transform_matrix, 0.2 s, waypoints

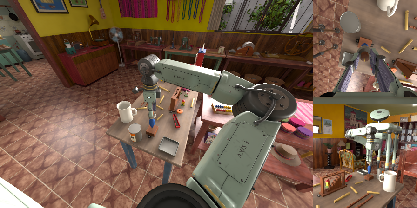R 603 202 191, 0 0 -100, 96 26 0, 30. Base. Camera 235 31 585, 71 27 -65, 36 -93 0
matrix: -0.262 0.965 0.001 0.603 0.965 0.262 0.000 0.202 0.000 0.001 -1.000 0.191; gripper: 0.030
base: 0.000 0.000 0.000

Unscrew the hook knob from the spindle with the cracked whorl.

matrix: 0.213 0.977 0.001 0.603 0.977 -0.213 0.000 0.202 0.000 0.001 -1.000 0.191
